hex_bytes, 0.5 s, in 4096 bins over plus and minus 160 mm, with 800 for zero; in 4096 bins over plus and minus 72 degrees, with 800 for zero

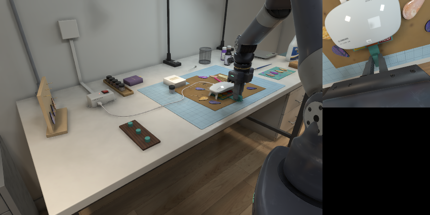R 324 417 837, 0 100 0, 82 0 57, 15. Base. Camera 1193, -2 49 87, 100 3 0

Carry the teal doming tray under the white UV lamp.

81280580E800800800C13800800800
